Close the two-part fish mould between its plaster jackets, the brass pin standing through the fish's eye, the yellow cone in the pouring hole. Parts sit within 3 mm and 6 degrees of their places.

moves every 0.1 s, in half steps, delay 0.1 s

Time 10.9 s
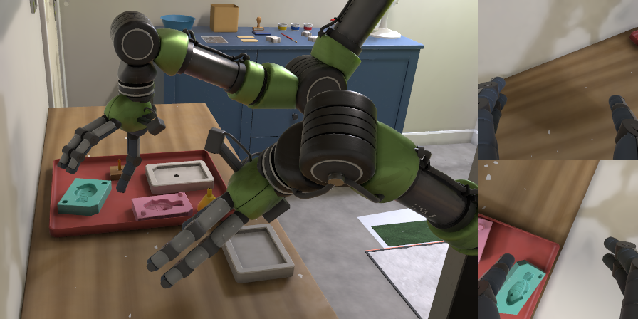C526 R444606449465584458457446428114t500434646i512565647m488565647e535571486 L487591380426567491511525596126t500575645i512426647m488426647e601585392

R462524574566438479500
R466518575562444474500
R470514573557450470500
R477516560546460475500
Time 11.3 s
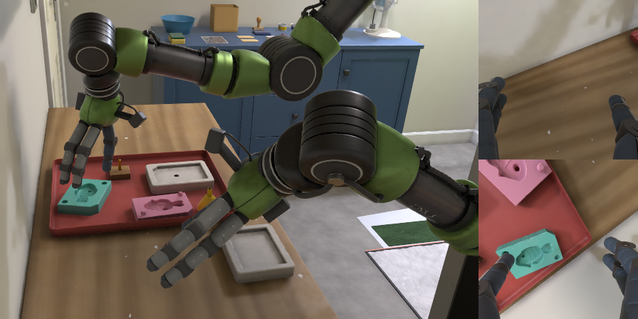C526 R438611463489598484483483403115t500434646i512565647m488565647e523561481 L487591380426567491511525596126t500575645i512426647m488426647e601585392

R484522545534470481500
R492524527521482488500
R499522512
R502514504
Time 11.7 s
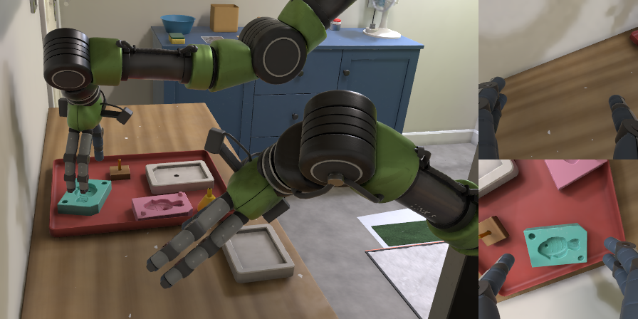C526 R435615469500600500496500400115t500434646i512565647m488565647e517555479 L487591380426567491511525596126t500575645i512426647m488426647e601585392

hold
hold
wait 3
R504498501
hold
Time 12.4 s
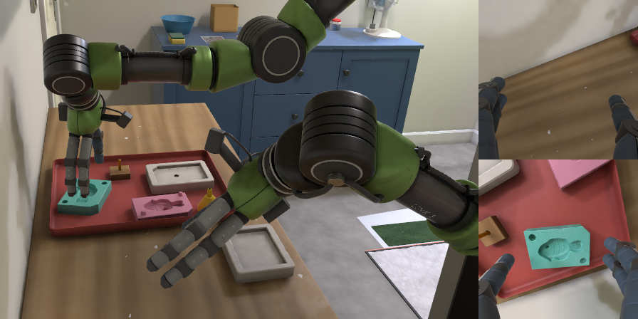C526 R435616469500600500496500400115t500434646i512565647m488565647e517555479 L487591380426567491511525596126t500575645i512426647m488426647e601585392

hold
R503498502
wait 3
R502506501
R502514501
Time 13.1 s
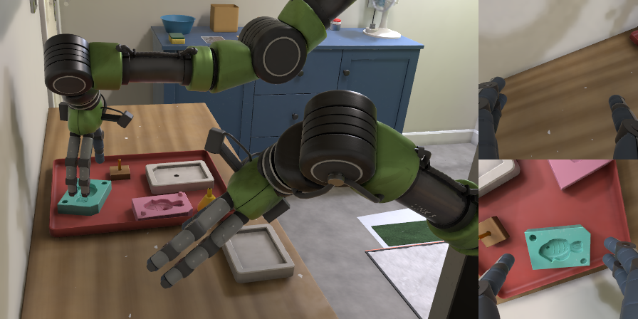C526 R436616469500600500496500400115t500434646i512565647m488565647e517555479 L487591380426567491511525596126t500575645i512426647m488426647e601585392

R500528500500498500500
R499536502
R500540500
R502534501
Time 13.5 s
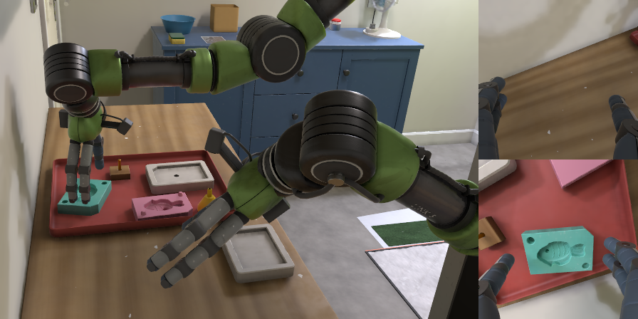C526 R435621469500600500497500400115t500434646i512565647m488565647e516554479 L487591380426567491511525596126t500575645i512426647m488426647e601585392

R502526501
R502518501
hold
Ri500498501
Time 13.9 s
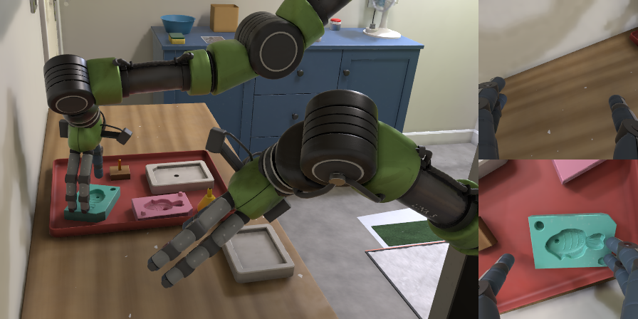C526 R435624469499600499497499400116t500434646i512567646m488566646e515553479 L487591380426567491511525596126t500575645i512426647m488426647e601585392

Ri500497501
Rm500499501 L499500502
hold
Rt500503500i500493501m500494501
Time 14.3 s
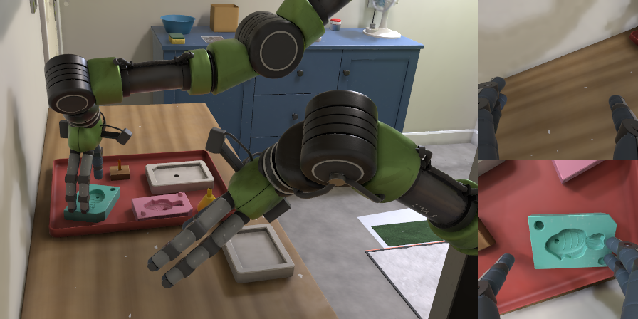C526 R435624469499600497497497400116t500434646i512567646m488566646e515553479 L487591380426567491511525596126t500575645i512426647m488426647e601585392

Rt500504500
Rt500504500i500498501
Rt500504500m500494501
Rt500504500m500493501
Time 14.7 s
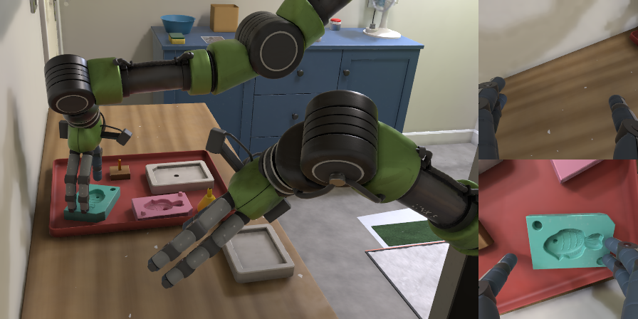C526 R435624469499600497497497400108t500440646i512566646m488564646e515553479 L487591380426567491511525596126t500575645i512426647m488426647e601585392

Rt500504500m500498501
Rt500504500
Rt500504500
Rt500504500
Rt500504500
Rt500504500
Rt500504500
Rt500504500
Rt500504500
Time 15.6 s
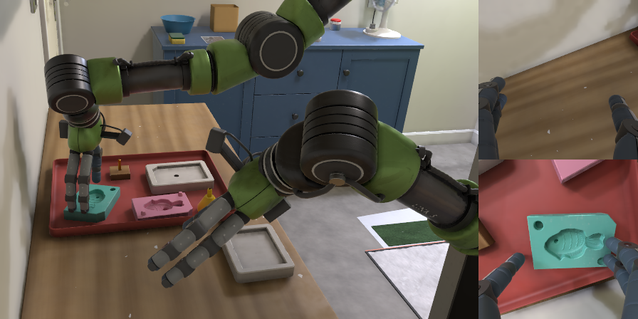C526 R435624469500600497497497400099t500450646i512567646m488565646e515553479 L487591380426567491511525596126t500575645i512426647m488426647e601585392

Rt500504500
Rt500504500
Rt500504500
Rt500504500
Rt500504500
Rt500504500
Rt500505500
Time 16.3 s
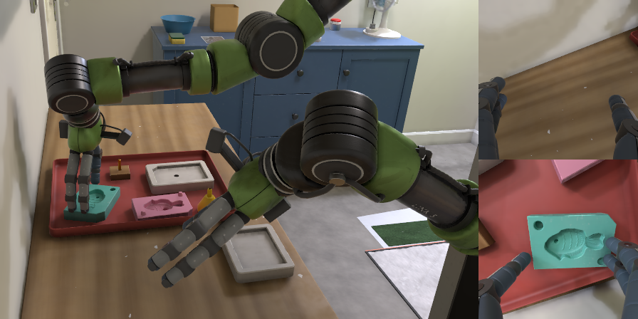C526 R435624469500600497497497400092t500457646i512567646m488565646e515553479 L487591380426567491511525596126t500575645i512426647m488426647e601585392

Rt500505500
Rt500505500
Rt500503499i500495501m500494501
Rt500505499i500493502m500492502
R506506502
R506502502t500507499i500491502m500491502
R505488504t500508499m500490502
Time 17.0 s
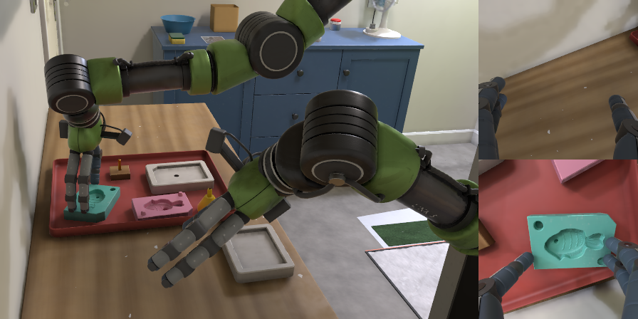C526 R435624469500600498497498400088t500460645i512566646m488565646e515553479 L487591380426567491511525596126t500575645i512426647m488426647e601585392

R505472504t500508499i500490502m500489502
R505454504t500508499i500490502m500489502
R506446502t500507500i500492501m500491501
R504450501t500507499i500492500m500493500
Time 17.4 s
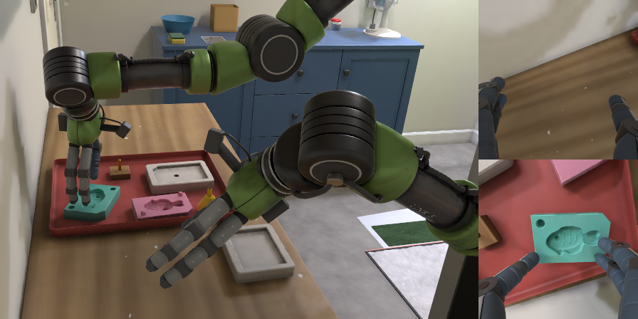C526 R435618469500600500497500400069t500469644i512556648m488554648e517555479 L487591380426567491511525596126t500575645i512426647m488426647e601585392

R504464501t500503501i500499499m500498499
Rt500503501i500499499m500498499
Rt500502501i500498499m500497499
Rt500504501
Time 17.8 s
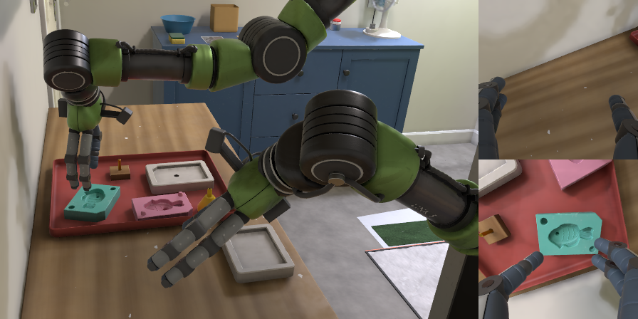C526 R435614469500600500497500400061t500473645i512553647m488550647e517555479 L487591380426567491511525596126t500575645i512426647m488426647e601585392

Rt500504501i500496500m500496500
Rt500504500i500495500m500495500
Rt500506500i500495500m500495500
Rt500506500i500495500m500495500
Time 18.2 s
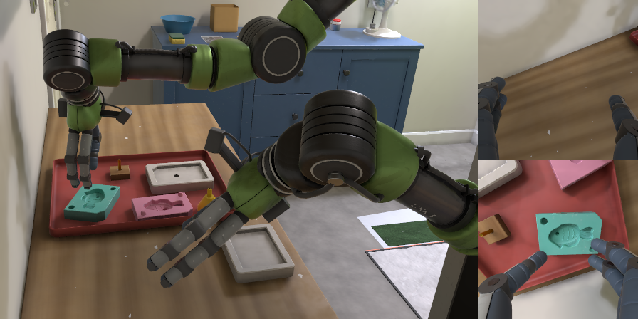C526 R435614469500600500497500400051t500478646i512547647m488544647e517555479 L487591380426567491511525596126t500575645i512426647m488426647e601585392

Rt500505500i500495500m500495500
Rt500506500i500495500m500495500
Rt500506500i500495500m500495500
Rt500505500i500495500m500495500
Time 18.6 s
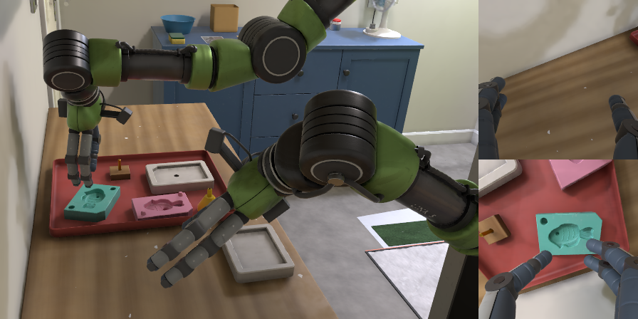C526 R435614469500600500497500400038t500486646i512542647m488539647e517555479 L487591380426567491511525596126t500575645i512426647m488426647e601585392

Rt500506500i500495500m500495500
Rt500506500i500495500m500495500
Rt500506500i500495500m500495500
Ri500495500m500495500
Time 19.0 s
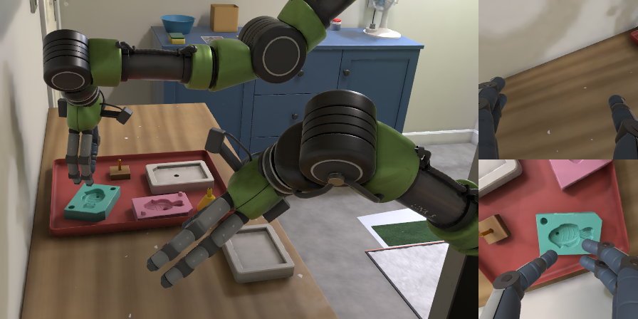C526 R435614469500600500497500400026t500492646i512536647m488534647e517555479 L487591380426567491511525596126t500575645i512426647m488426647e601585392

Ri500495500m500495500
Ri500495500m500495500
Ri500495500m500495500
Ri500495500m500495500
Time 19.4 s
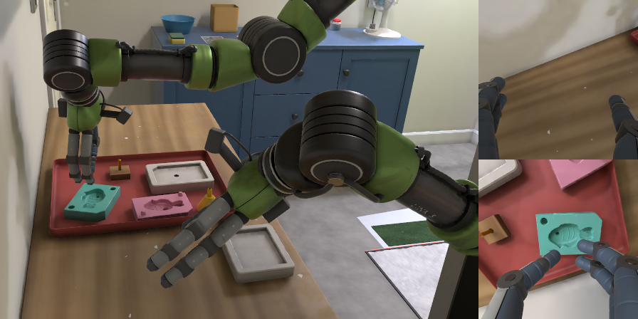C526 R435614469500600500497500400018t500494646i512531647m488528647e517555479 L487591380426567491511525596126t500575645i512426647m488426647e601585392

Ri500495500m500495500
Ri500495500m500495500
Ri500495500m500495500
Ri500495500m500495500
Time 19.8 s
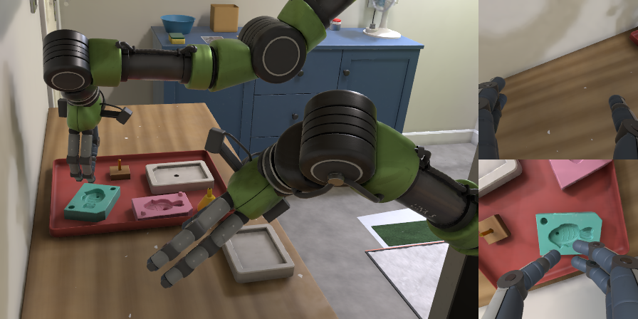C526 R435614469500600500497500400012t500494646i512525647m488522647e517555479 L487591380426567491511525596126t500575645i512426647m488426647e601585392

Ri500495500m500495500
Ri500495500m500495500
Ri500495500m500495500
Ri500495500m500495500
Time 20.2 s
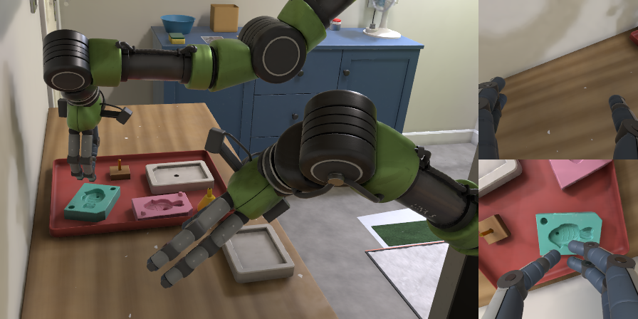C526 R435614469500600500497500400007t500494646i512520647m488517647e517555479 L487591380426567491511525596126t500575645i512426647m488426647e601585392

Rt500496500i500493500m500496500
R502494497t500483500i500503500m500506500
R504490491499504502500t500478500i500513500m500515500
R505490486499506502500t500475500i500522500m500523500
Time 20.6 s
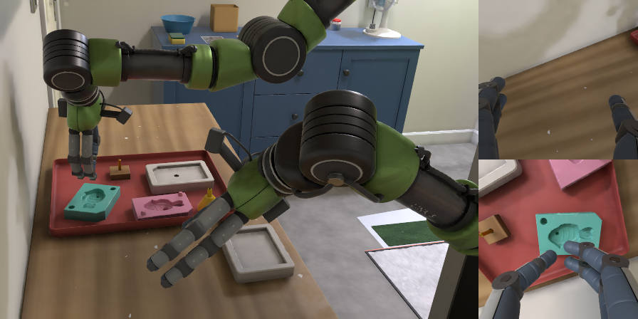C526 R435613469500600500496500400021t500481646i512520647m488519647e517555479 L487591380426567491511525596126t500575645i512426647m488426647e601585392

R506494482497506500500t500471500i500527500m500527500
R506500482497506500500t500470500i500528500m500528500
R505504484497506500500t500470499i500528499m500529499
R504508488t500478499i500522499m500522499
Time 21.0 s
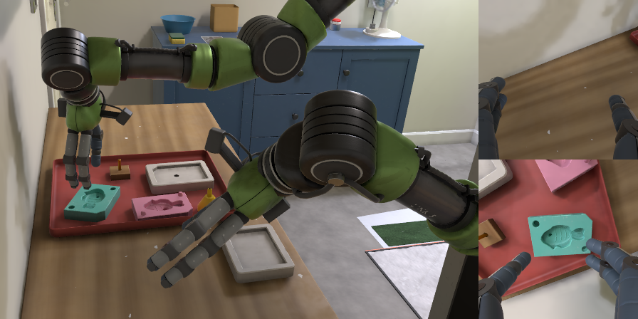C526 R436613465499600499492498400088t500447646i512552647m488552647e517554478 L487591380426567491511525596126t500575645i512426647m488426647e601585392

R504512495t500487499m500514499
R503510500
hold
hold
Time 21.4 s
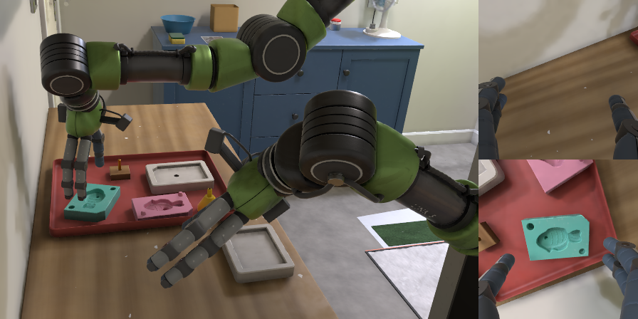C526 R436615465499600498491498400114t500434645i512565647m488565647e516554477 L487591380426567491511525596126t500575645i512426647m488426647e601585392

hold
R502508501
R502516501503500500500
R502530501
R503538500
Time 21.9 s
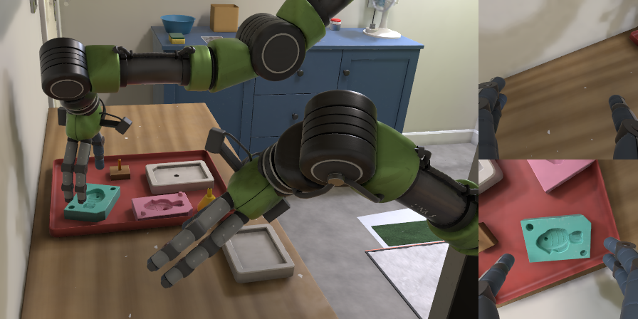C526 R436618465499600499491499400114t500434645i512565647m488565647e516553477 L487591380426567491511525596126t500575645i512426647m488426647e601585392

R503542500
R502536501
R502526501
R503516502
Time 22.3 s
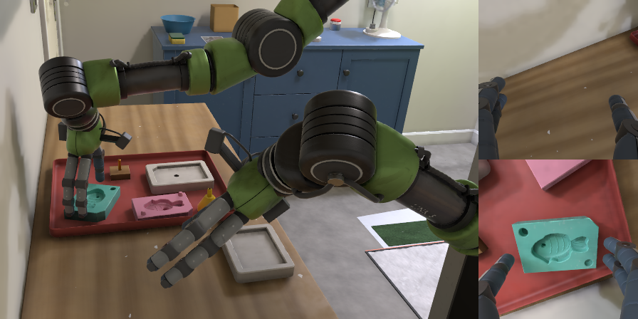C526 R436625465500600500491500400114t500434645i512565647m488565647e514551476 L487591380426567491511525596126t500575645i512426647m488426647e601585392

hold
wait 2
Rt500504500i500496500m500496500
Rt500505500i500495500m500495500
Rt500505500i500495500m500495500
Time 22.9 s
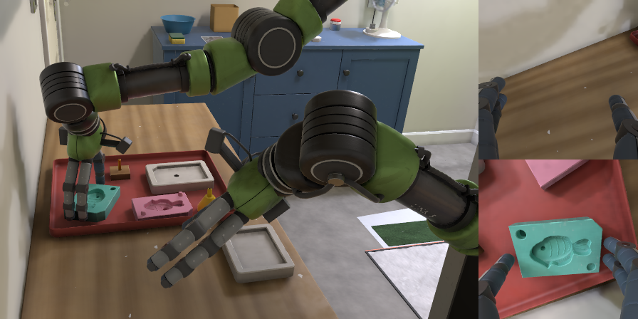C526 R436626465499600499491499400110t500436646i512563647m488563647e514551476 L487591380426567491511525596126t500575645i512426647m488426647e601585392

Rt500505500i500495500m500495500
Rt500505500i500495500m500495500
Rt500505500i500499500m500495500
Rt500502501i500498501m500498501
Rt500507501i500494501m500495501
R503498500t500511501i500490501m500491501
Rt500512501i500490501m500490501
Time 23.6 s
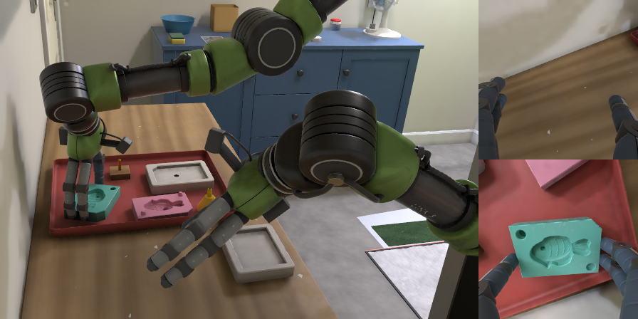C526 R436626465499600499491499400098t500443646i512558647m488558647e514551476 L487591380426567491511525596126t500575645i512426647m488426647e601585392

Rt500512501i500489501m500490501
R502494501
R502490501
R503476502i500490501
R503464502
R504450501
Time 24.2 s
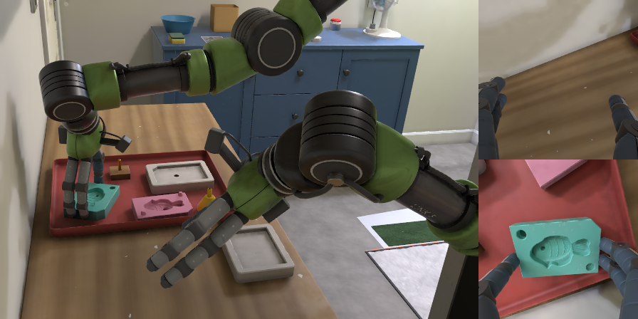C526 R436624465499600499491499400098t500443646i512557647m488557647e515552477 L487591380426567491511525596126t500575645i512426647m488426647e601585392

R503442500
R503448500
R502462501
R503478502
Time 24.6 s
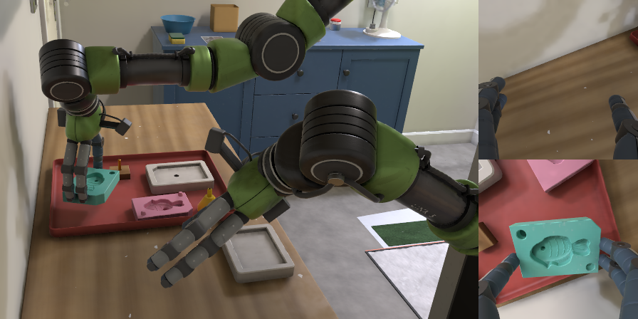C526 R436615464499600499491499400098t500443646i512557647m488557647e516553477 L487591380426567491511525596126t500575645i512426647m488426647e601585392

hold
hold
hold
R500498500496506505500
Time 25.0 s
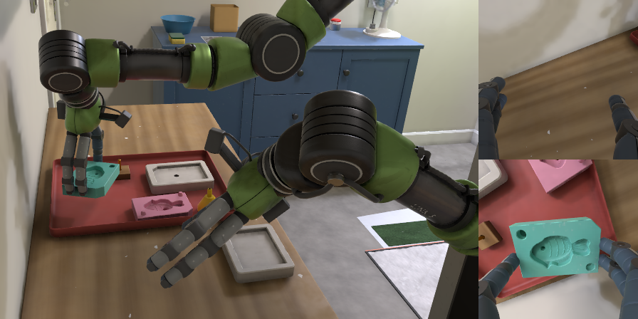C526 R436613465499600499491499400098t500443646i512557647m488557647e516553477 L487591380426567491511525596126t500575645i512426647m488426647e601585392

R499498502494512511500
R495496504487522520500
R492496507483530530500
R494494508474540538500
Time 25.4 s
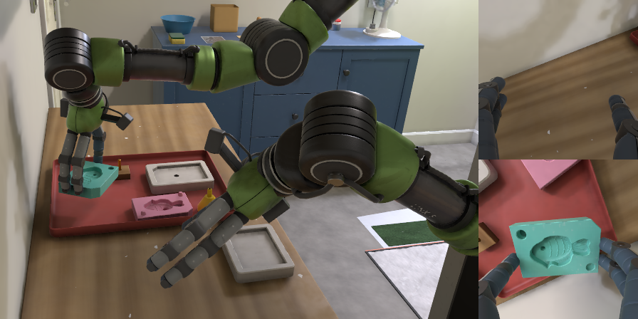C526 R434613465488599494481492402098t500443646i512557647m488557647e520557480 L487591380426567491511525596126t500575645i512426647m488426647e601585392

R496492509472546541500
R500488510467552540500
R504484511467556538500
R512482511465558534500
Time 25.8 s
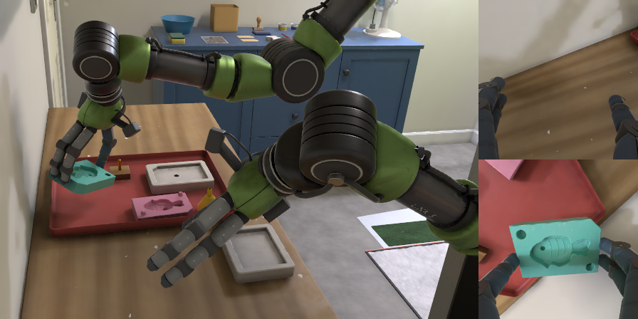C526 R433612466461591484458467416098t500443646i512557647m488557647e529567485 L487591380426567491511525596126t500575645i512426647m488426647e601585392

R520480510464558528500
R528482509462560524500
R537482508463562520500
R545486504462564514500
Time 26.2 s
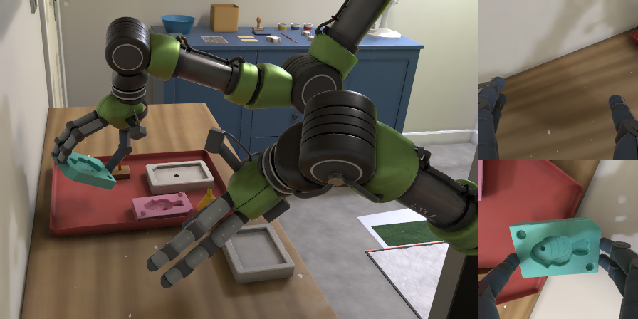C526 R437608468441579483439443446098t500443646i512557647m488557647e540574490 L487591380426567491511525596126t500575645i512426647m488426647e601585392

R551488498463564510500
R560492493464564505500
R567494488464564501500
R576498482464564495500
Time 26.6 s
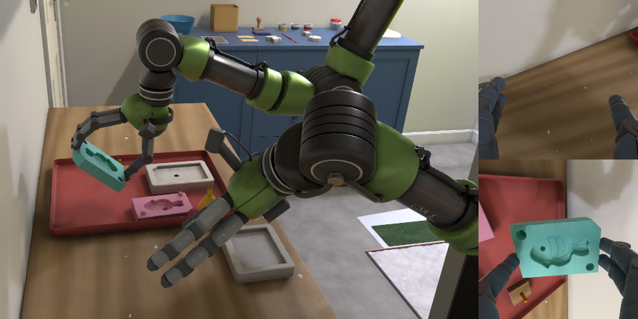C526 R446607467432573491428432487098t500443646i512557647m488557647e551579492 L487591380426567491511525596126t500575645i512426647m488426647e601585392

R581502478464566491500
R589508472465566486500
R594510465466564482500
R598512459467564478500
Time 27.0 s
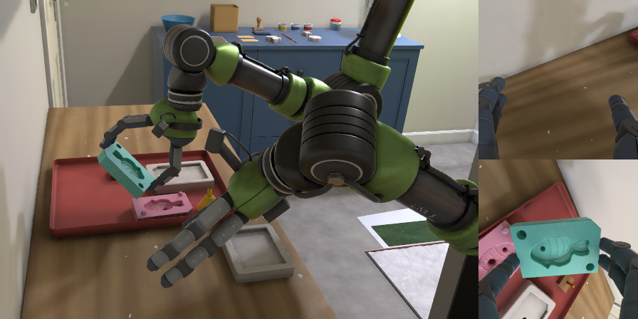C526 R461608462436577502427439530098t500443646i512557647m488557647e561582494 L487591380426567491511525596126t500575645i512426647m488426647e601585392

R602512454468562473500
R606514449470562470500
R608514446472560467500
R610514443475556464500
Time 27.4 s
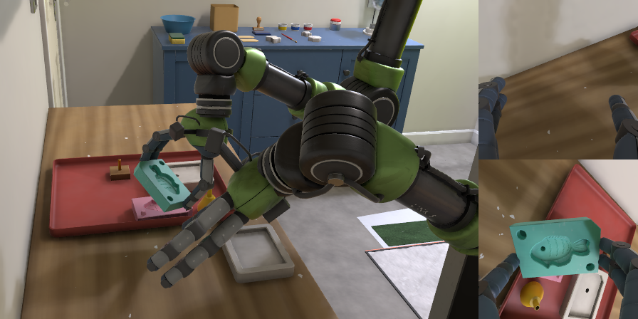C526 R480611453453588508437460566098t500443646i512557647m488557647e569584495 L487591380426567491511525596126t500575645i512426647m488426647e601585392

R610510440476554462500
R610508440477550460500
R607504440480548460500
R602506444482544461500
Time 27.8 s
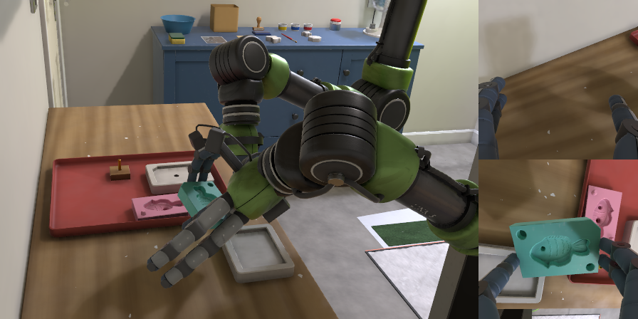C526 R499613443477597507455483588098t500443646i512557647m488557647e574585496 L487591380426567491511525596126t500575645i512426647m488426647e601585392

R591508448485538464500
R573516460487530470500
R553522472491520478500
R531524486494512488500
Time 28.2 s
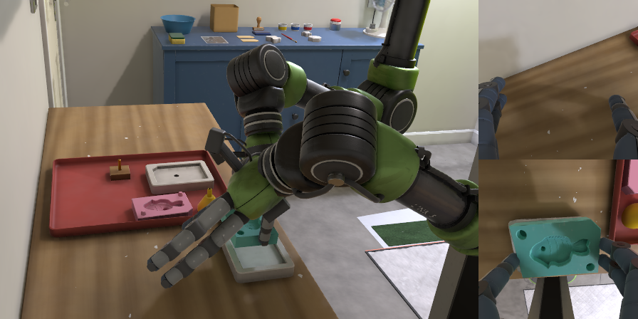C526 R513615435497600502471497596097t500443646i512557647m488557647e578585498 L487591380426567491511525596126t500575645i512426647m488426647e601585392

R515520494
R506512499
hold
R502500501
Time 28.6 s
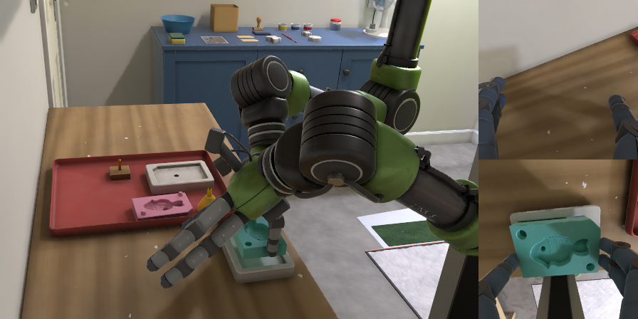C526 R515618434499600501474499596097t500443646i512557647m488557647e579585499 L487591380426567491511525596126t500575645i512426647m488426647e601585392

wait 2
R502502501
R502506501
R503512500
R503516500499498502500
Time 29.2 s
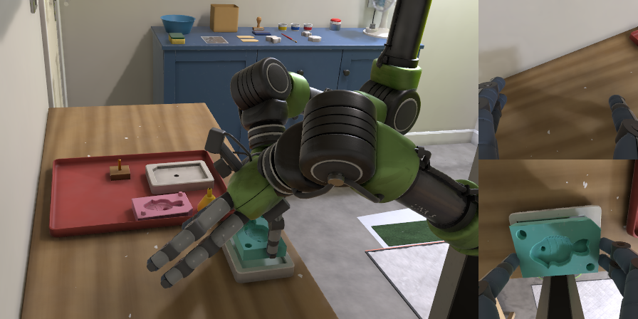C526 R515620434499600501473499596097t500443646i512557647m488557647e579585499 L487591380426567491511525596126t500575645i512426647m488426647e601585392

R503518500
R503516502
R502512501
R502508501
